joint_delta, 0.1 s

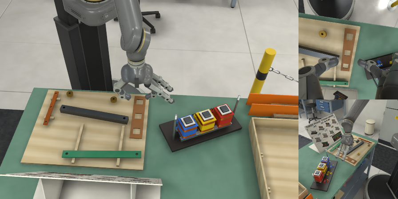R joints 26 32 4 118 -12 35 -74, 498 -176 907, 1 1 -100, 70 71 1, 52, tips 0 -39 162, 30 124 157, 0 36 163, -30 125 157. Torso joints 807. Base. Camera 1080 -723 1795, -46 48 -75, 72 70 1

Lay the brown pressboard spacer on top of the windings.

R500494500501499506498500t500501501i500501500m500500500r500500500 T476 B500500500
